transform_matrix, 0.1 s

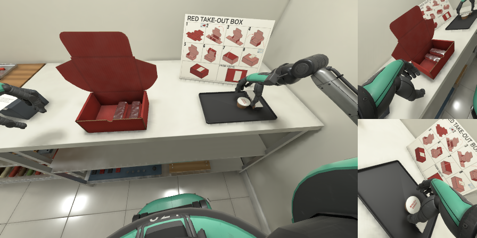R 478 -385 65, 1 0 -100, 97 26 1, 78, tips 15 1 125, 21 93 126, 4 93 125, -13 94 122, -27 92 108. L 417 348 152, -3 -23 -97, -83 55 -11, 41, tips 14 -19 125, 21 -75 126, 4 -75 125, -12 -75 122, -28 -76 109. Base. Head -11 46. Camera 131 -15 430, 59 -13 -79, -18 -98 2
right matrix: -0.256 0.967 0.011 0.478 0.967 0.256 -0.002 -0.385 -0.004 0.010 -1.000 0.065; gripper: 0.078; thumb: 0.015 0.001 0.125; index: 0.021 0.093 0.126; middle: 0.004 0.093 0.125; ring: -0.013 0.094 0.122; little: -0.027 0.092 0.108
left matrix: -0.562 -0.827 -0.025 0.417 -0.802 0.553 -0.227 0.348 0.201 -0.108 -0.974 0.152; gripper: 0.041; thumb: 0.014 -0.019 0.125; index: 0.021 -0.075 0.126; middle: 0.004 -0.075 0.125; ring: -0.012 -0.075 0.122; little: -0.028 -0.076 0.109
base: 0.000 0.000 0.000
head: -0.185 0.797

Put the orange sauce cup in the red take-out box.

right matrix: -0.256 0.967 0.011 0.477 0.967 0.256 -0.001 -0.385 -0.004 0.010 -1.000 0.040; index: 0.021 0.094 0.126; ring: -0.012 0.094 0.122; little: -0.028 0.095 0.107
left thumb: 0.015 -0.019 0.125; index: 0.021 -0.075 0.125; little: -0.028 -0.077 0.109
head: -0.188 0.797
